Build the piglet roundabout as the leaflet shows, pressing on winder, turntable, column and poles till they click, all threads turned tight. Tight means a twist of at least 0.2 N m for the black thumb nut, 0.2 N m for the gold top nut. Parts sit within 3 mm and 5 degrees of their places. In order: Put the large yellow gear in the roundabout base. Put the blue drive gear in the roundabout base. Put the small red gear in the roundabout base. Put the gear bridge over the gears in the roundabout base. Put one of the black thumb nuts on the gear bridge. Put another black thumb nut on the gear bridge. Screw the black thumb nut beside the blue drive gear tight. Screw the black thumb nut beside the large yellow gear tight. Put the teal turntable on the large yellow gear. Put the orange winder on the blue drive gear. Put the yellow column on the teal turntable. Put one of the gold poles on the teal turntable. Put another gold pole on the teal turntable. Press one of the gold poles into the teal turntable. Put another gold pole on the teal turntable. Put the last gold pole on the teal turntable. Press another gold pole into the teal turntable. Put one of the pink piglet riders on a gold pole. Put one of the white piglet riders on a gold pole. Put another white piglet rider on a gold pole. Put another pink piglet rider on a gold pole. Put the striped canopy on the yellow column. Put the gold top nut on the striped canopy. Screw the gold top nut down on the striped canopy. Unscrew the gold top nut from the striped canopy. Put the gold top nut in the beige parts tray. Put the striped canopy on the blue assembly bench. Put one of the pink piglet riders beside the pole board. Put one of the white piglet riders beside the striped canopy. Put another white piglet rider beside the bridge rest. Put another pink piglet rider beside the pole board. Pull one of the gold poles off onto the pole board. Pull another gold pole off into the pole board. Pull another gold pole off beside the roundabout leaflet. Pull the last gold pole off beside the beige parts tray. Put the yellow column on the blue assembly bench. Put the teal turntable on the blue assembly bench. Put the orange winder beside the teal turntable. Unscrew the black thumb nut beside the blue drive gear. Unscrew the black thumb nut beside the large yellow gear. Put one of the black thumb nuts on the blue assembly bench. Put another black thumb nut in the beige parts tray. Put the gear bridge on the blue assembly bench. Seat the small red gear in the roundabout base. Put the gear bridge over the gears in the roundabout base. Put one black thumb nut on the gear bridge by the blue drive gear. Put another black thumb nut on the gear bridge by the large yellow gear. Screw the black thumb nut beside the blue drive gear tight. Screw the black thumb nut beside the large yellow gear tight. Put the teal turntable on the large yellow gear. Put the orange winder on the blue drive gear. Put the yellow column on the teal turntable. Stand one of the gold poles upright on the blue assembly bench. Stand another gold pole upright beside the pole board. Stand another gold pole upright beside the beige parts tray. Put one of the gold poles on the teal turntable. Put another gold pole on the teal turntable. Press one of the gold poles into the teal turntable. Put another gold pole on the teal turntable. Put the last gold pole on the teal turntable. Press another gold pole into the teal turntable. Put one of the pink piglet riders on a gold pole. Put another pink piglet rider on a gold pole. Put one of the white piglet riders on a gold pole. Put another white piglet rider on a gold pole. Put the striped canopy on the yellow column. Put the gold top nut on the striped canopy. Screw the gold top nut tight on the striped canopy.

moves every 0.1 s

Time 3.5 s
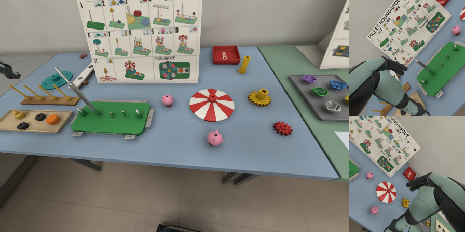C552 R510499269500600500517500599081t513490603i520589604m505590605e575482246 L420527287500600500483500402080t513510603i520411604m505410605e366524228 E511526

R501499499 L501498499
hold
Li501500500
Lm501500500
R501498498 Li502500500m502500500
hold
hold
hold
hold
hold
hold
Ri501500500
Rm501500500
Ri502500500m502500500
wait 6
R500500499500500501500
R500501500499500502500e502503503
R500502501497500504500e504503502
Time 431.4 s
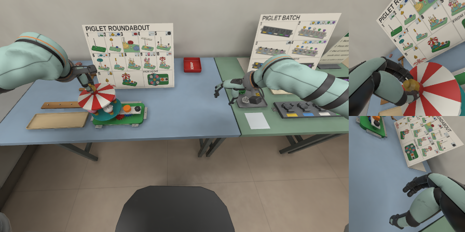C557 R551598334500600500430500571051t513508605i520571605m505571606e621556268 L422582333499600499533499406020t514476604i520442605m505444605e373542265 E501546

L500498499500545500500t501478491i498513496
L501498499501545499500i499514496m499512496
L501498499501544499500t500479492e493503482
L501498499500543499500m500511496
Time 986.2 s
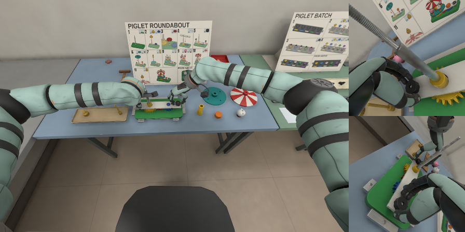C557 R504615343500600500400500501030t512518604i521561606m506561605e581558298 L457616341501600500550500413029t513482604i520440605m505439605e399558291 E501546

Ri499500500
R499498498500499500500
hold
hold
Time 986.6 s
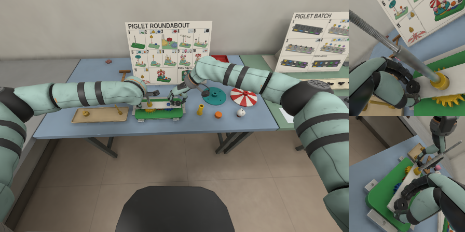C557 R504615343500600500400500498030t512518604i520561606m506561605e581559298 L457616342500600500552500414030t513482604i520439605m506439605e401557293 E501546

R501499499
hold
R501499499
R501500500
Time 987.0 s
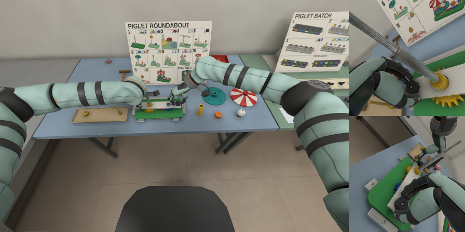C557 R504615343500600500400500498030t512518604i520561606m506561605e581559298 L457616341500600500552500414030t513482604i520439605m506439605e401557293 E501546

R501499499500500499500
hold
R500498499
Rt500502500i500497500m500497500 Lt500498500i500502500m500501500
R500498499500500501500t500504500i500494500m500495500 Lt500495500i500505500m500504500
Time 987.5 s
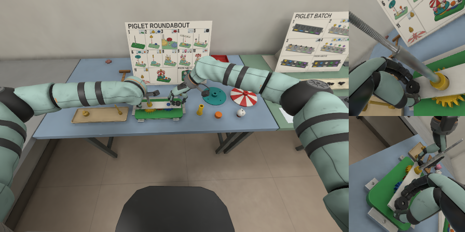C557 R504616343501600500400501498028t512519604i520560606m506560605e580559298 L457616342500600500552500414028t513481604i520440605m506440605e401557293 E501546

R500498500i500494500m500495500
Rt500504501m500495500 L500499499t500496500i500505500m500504500
R500499499500503501500t500501500m500499500 L500499499500502500500t500499500i500501500m500499500
R500499499501521500500t501505499i500497499m499497499 L501499499500521500500t500495498i499503499m500501499
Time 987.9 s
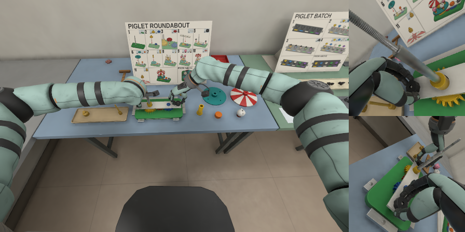C557 R504616344500600500400500505023t512521605i520556606m506556606e581559298 L457616342500600500547500412023t513478605i521443606m506442605e400557293 E501546

R501499499501542499500t501510497i499495498m499496498 L501499499500542500500t501489497i499505498m500504498e473499481
R500498498500548500500t501513496i499493498m499494497 L499498499500548499500t501488496i499507498m499506498
R500498497500545501500m500495498e500480502 L499498499500546499500
R500498498500544500500t502513497i499491498m500494498e497501501 L500498499500546500500t500490498
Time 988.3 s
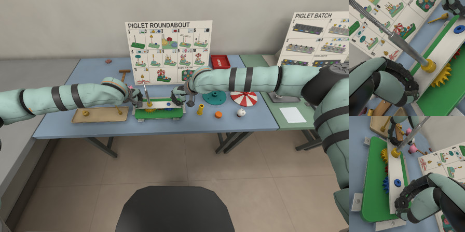C557 R504616343501600500426501567019t511523604i520555605m505556605e585548298 L457616341500600499479499402019t514476603i520444605m505443604e389556284 E501546

R500498499500547500500m500493498 L500498499500548500500
R500498499501549501500t504512497 L500498499500549499500
R500497499501549500500 L500498499500548499500
R500497499500546499500 L500498500500545499500
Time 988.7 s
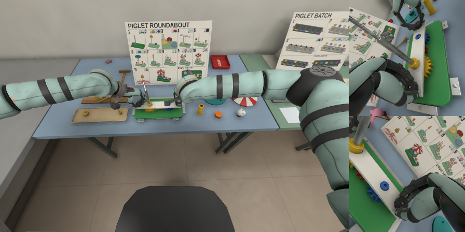C557 R504616344499600500490500599019t512523604i521554606m505555605e578551300 L457616341498600499419498441019t513476604i520445605m504443604e386551281 E501546

R500497499501529499500 L501497500501529498500
R500497498501511499500 L501497499501511498500t499489497m501505499
hold
hold
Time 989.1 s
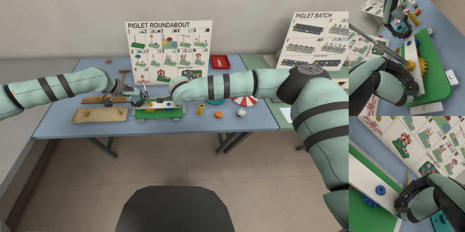C557 R504615343500600501508499600019t511523604i521554606m505555605e573550301 L457616341500600500410500456019t514476604i520445605m505443605e386553281 E501546

R500498498500497500500t503510497i499494498m500496498 L501498499500497500500t499491497i499504499m500504498
R500498498500491500500t501504499i499498499m500498499 L501498499500491500500t500497499i500501499m500502499
R500498498499476500500t500499500i500501500m500501500 L501498499500476501500t500501500i500499500m500499500
R500498499499462500500i500501500m500501500e524500494 L501498499500462501500t501501500m500499500
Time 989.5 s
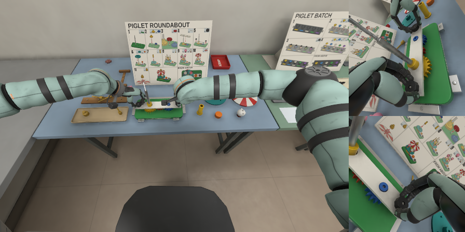C557 R504616343500600500482500598022t511522604i520556606m505556605e576551300 L457616341499600499424499435022t513478604i521444605m505442605e386551281 E501546

R501498499500455500500t500498500i500501500m500502500 L501498498500455500500t501501500i500498500m500498500
R501498498500451500500t500498500i500502500m500502500 L501499499500451500500t501502500i500497500m500498500
R501499499500452500500t500495500i500505500m500504500 L500498500501451500500t500502500i500497500m500497500
R502499500500454501500t500497500i500505500m501504500 L500498500502454500500t500502500
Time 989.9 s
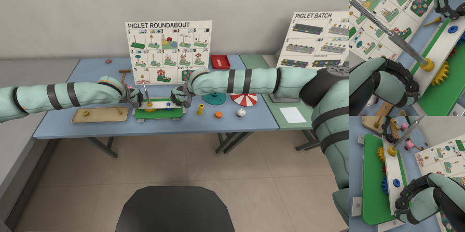C557 R504616343502600500421501562028t512518604i521559606m505560606e585549298 L457616342501600499486499401027t514480604i521441605m505440605e388553283 E501546

R501498501500455501500t501498500i500503500e500520498 L501498499501454500500t500502500m500499500
R501497501499453501500m501501500 L501498499500451501500t499502500
R501498499499455501500 L501499499500456501500
R500498498500473502500 L501498499500475501500i499499500
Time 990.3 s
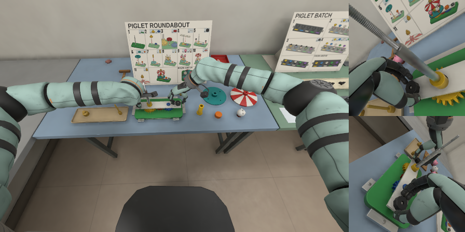C557 R504615344500600500400500501031t512518604i521561606m506562606e581558298 L457616342502600501549500413029t513481604i521440605m505439605e399556292 E501546

hold
R499498497500499500500 L500499497t500501500
L500499497500500501500
R501499499
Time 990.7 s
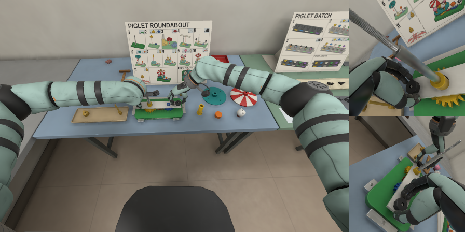C557 R504615343499600500400499499031t512517604i521561606m506562606e581560298 L457616342500600501551500414030t513482604i520439605m505439605e401556293 E501546

hold
Rt500504501i499495500m500495500 Lt500497500i500503500m500503500
R501499499500500499500i499494500m500494500 Lt500496500i500504500m500504500
R501499499t500505500i500494500m500494500 L500498499499500500500t500496500
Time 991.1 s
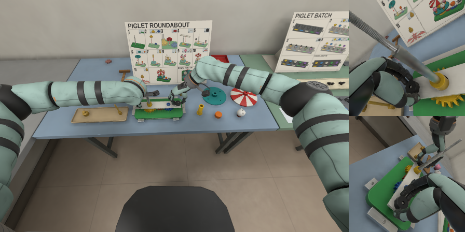C557 R504615344500600500400500499024t512520605i520557606m506558606e581560298 L457616341500600500551500414025t513480604i520442605m505442605e401556293 E501546

Ri500498499m500498499 Lt500496500i500504500m500504500
R501499499500507500500t501506499i500497499m500497499 L501499499500507500500i500504500m500504500
R501499500500528499500t501511497i499495498m499495498 L501499499500527500500i500501500m500501500e484500489
R501499499501545499500t501513496i499493498m499494497 L500499499500544500500t500493498i500502499m500502499
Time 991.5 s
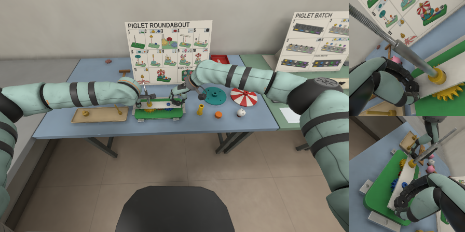C557 R504616344502600499404502527020t513523604i520556605m505556605e583557298 L457616342500600499526499404022t513478604i520443605m505444605e397555291 E501546

R501498498501548500500e508474500 L500498498500548500500t501488496i499505498m500504498
R500498498500546501500t501512496i498491498m500494498e501493500 L500498499500547500500m500505498
R500498499500546501500 L500499499500548499500t500489497i499507499m500507498
R500498499500548500500t502512497 L501498499500549499500
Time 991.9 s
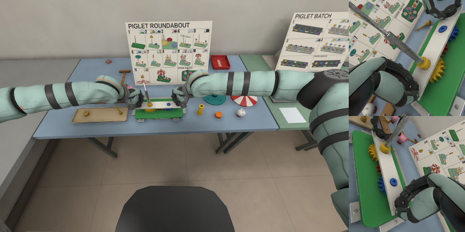C557 R504616344500600499445501583019t512524604i520555605m505555605e585551298 L457616342499600499455498411020t513476604i520444605m505444605e387553283 E501546

R500498499501549500500i499492498 L501498499500548499500
R501498499501547500500 L500498499500546499500
R501498499501540499500 L500498500501540499500e504513503
R501498499500523499500 L501498500501523499500
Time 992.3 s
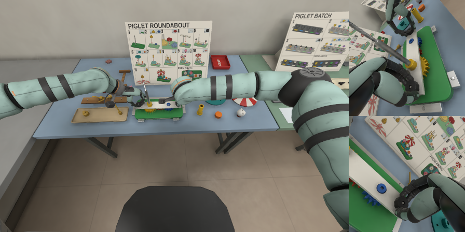C557 R504616344499600500505500600019t511523604i521555605m505555605e575552301 L457616342500600500411500454019t514477604i520445605m505445605e386552282 E501546

R501497499500507499500
Lt499491498i499504499m500504499
R501498499t504514496 Lt499492498i499503499m500503499
Rt502509498i499496499m500497499 Lt499495499i500502499m500502499
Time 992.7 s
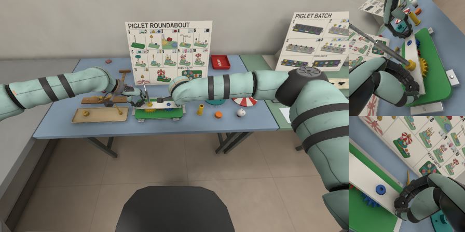C557 R504616344500600500507500600019t512523604i521555605m505555605e573552301 L457616342500600500410500456020t514477604i520444605m505445605e387553282 E501546

R501498499500497500500t500502500i500499500m500499500 L501498499500497500500t500498500i500501500m500501500
R501498499500489500500t500499500i500501500m500501500 L501498499500489500500t500501500i500499500m500499500
R501498499500473500500t500499500i500502500m500502500 L501498499500473501500t500501500m500499500
R501498499500460500500t500498500i500502500m500502500 L501499498500460501500t500502500i500498500m500498500
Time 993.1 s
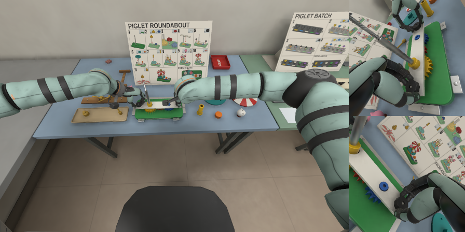C557 R504616344501600499478501598023t512521605i521556605m505557605e577553300 L457616342499600499427499432023t513479604i520443605m505443605e386551281 E501546

R501498499500454500500t499498500i500503500m500503500 L502499498500454500500t500502500i500498500m500497500
R502499498499451501500t499496500i500503500m500503500 L501498499501451500500t500502500i500497500m500497500
R502499499499451501500t500497500 L500498500501451500500
R501498500500451501500i500502500 L501498500501451500500i500498500
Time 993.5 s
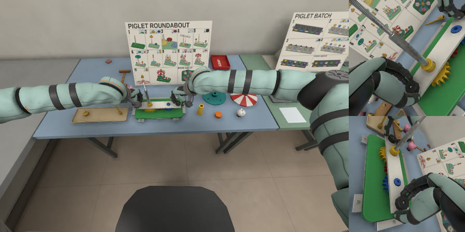C557 R504616344502600499418502558030t511517605i521559605m505560605e585552298 L457616342501600499491499400028t513481604i520440605m505440605e388553284 E501546

R501498501500451501500 L501498499501451501500t500501500
R500498500500450501500t501500500m500501500 L501498499500449502500
R499498498500461502500i499501500 L501498499500462502500m500499500
R499498498499482502500 L501498498501483502500
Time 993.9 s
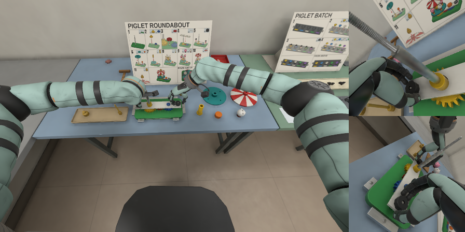C557 R504616344500600500400500499031t512517605i520561605m505561605e581559298 L457616342500600500551500414029t513481604i520439605m505439605e400556292 E501546

L500498497500496501500t499501500
R500498498
hold
hold
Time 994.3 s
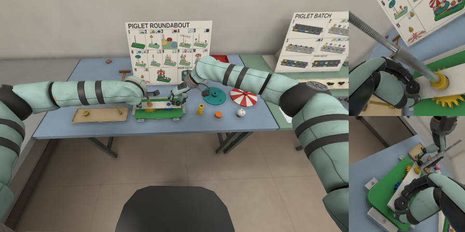C557 R504616344500600500400500498031t512517605i520561605m505561605e580560298 L457616342500600500552500414030t513482604i520439605m505439605e401556293 E501546

Rt501504500i500496500m500497500 Lt500497500i500504500m500503500
R500498499501500500500t501506500i500495500m500495500 Lt500495500i500505500m500505500
Ri500495500 Li500505500
R500498498500504500500t500501500i500499500m500499500 L500499499500504500500t500496500i500504500m500505500
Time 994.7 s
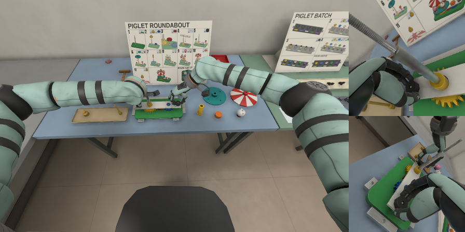C557 R504616344500600500400500499023t513521605i520557606m505557605e581560298 L457616342500600500551500414023t513479604i520443606m505443605e401556293 E501546

R500499499500523499500t500505499i500498499m500499499 L500499499500523500500t500498499i500502499m500501499
R501499499500543499500t501510497i500495498m500496498 L500499498500542500500t501493498i499503499m500503499
R500498498501549500500t501513496i499493498m500494498 L500498498500549500500t501488497i499506498m500505498
R499498497500546501500e502485501 L499498499501548500500e476491480
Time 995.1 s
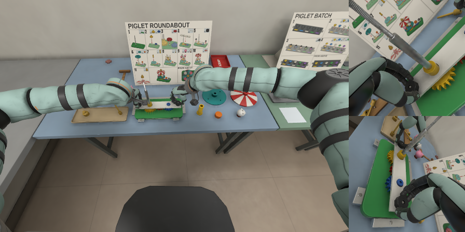C557 R504616344502600500417502556020t512524604i520556605m505556605e585551298 L457616342499600499493499400020t514477604i520444605m505443605e392556286 E501546

R500498497500546501500t502512497i499493498e496504501 L500499499500547499500t500489497i499508498m500506498
R500498499501548500500t504511497m500495498 L500498499499548499500t499489497m500506498
R500497499501549500500m500494498 L500498499500549499500
R500497499501547500500 L499498499501547499500
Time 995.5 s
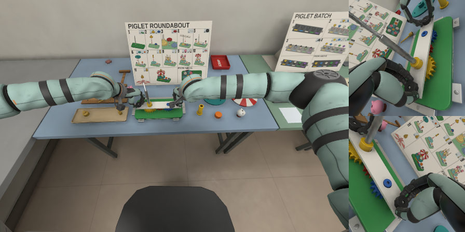C557 R504616344500600499475501597019t512524604i521556605m505556605e581552299 L457616341498600499429498430020t513477604i520445605m505444605e386550281 E501546

R499497499501543499500 L499498500501542499500e503513502
R499497499501527499500 L500497500500526499500
L501497500500510499500
hold
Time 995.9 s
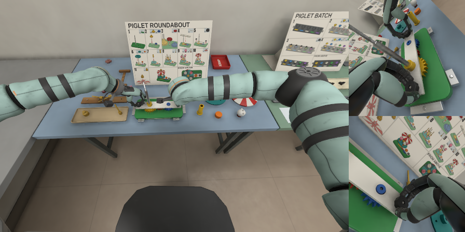C557 R504616343500600500507500600020t512523604i521556605m505555605e573552301 L457616342500600500410500456020t514477604i520445605m505444605e387553282 E501546

R501497499
Rt503509498i499495499m500497499 L501498499t499491498i500504499m500504499
R500497499499497500500t501503500i499498500m500499500 L501498499500497499500t500497500i500501500m500501500
R500497499499492500500t500499500i500501500m500501500 L501498499500491500500t500501500i500499500m500499500
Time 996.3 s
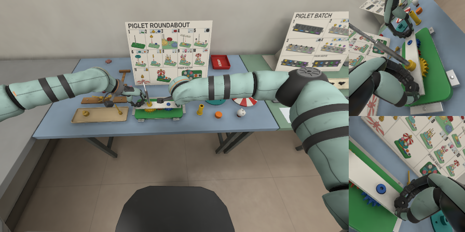C557 R504616344500600500503500600021t512522604i520556605m505556605e573552301 L457616342500600500412500453021t513478604i520445605m505444605e386554281 E501546

R501498499500477500500t500499500i500501500m500501500 L500498498500477501500t500501500i500498500
R501498498500462500500t500498500i500502500m500502500 L500499498500462501500t500502500i500498500m500498500
R501498498500454500500t500498500i500503500m500502500e527499492 L502499498500455500500i500498500m500498500
R501499499500451501500m500502500 L501498499501452500500t500503500i500498500m500498500
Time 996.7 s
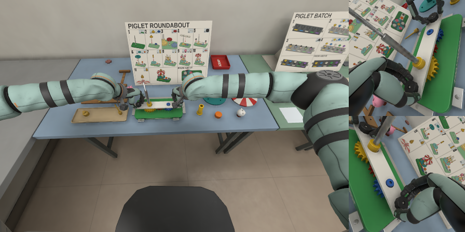C557 R504616343502600500448501585026t512520604i521559605m505559605e582552299 L457616341499600499452499413026t513480604i520442605m505441605e386551281 E501546

R501499499499452501500 L500498500501451500500
R502499500500453501500 L501498500501452500500
R502498501500453501500 L501498499501452500500i500499500
R501498500500451501500t500499500m500501500 L501499498500450501500i500499500
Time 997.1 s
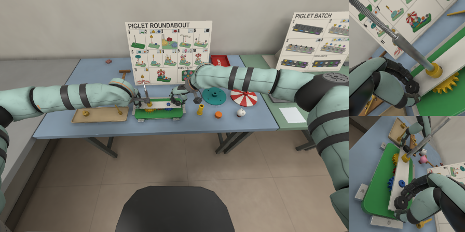C557 R504616344502600501404502529027t512520604i521560605m505559605e585553298 L457616342501600500524499403029t513482604i520440605m505440606e393556287 E501546

R499498498500456502500i500501500 L501498499500457502500i500499500m500499500
R499498498499476502500t501498500 L501498499500477502500i500499500
Rm500501500
hold
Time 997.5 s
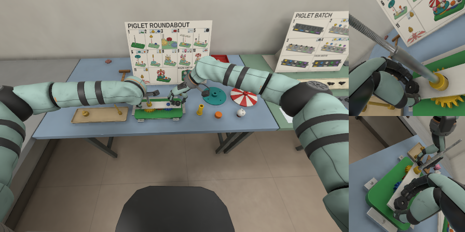C557 R504615343500600500400500498030t513518604i521561605m505560605e581559298 L457616342500600500552500414030t513482604i520439605m505439606e401556293 E501546

hold
R501499499i499500500
Rt500501500i499499500m500498500 Lt499499500i500502500m500502500
Rt500505500i500496500m500495500 Lt499495500i500505500m500506500
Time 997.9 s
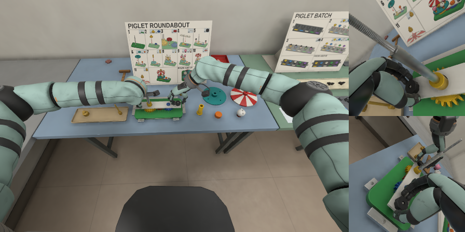C557 R504616344500600500400500499029t513518604i520560605m505560605e581560298 L457616342500600500551500414029t513482604i520440605m505440606e401557293 E501546

hold
Ri500496500m500495500 Li500505500m500506500
R500499499500501499500i500498500m500499500 L500499499501501500500t500496500i500501500m500501499
R501499499500519499500t501507499i499498500m500497499 L500499499501513500500t500498500i500502500m500503499
